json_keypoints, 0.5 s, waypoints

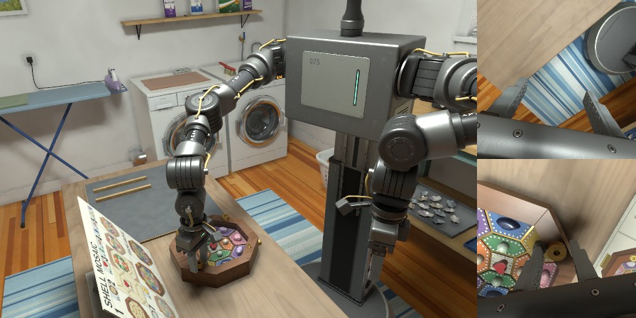R 612 -86 74, 0 0 -100, 96 28 0, 38. L 430 317 214, 1 -3 -100, -93 -36 0, 80. Base. Camera 1020 529 763, -61 -65 -46, -71 70 -5
{"right": {"points": [611.9, -85.9, 193.8, 584.0, -94.2, 73.8, 639.7, -78.0, 73.8]}, "left": {"points": [428.8, 320.8, 333.5, 383.4, 299.5, 213.5, 477.2, 335.3, 213.7]}, "base": [0.0, 0.0, 0.000]}

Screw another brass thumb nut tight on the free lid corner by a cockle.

{"right": {"points": [611.7, -85.2, 194.6, 606.7, -114.0, 74.7, 617.1, -56.9, 74.6]}, "left": {"points": [428.0, 321.1, 333.1, 382.6, 299.4, 213.1, 476.4, 335.1, 213.2]}}
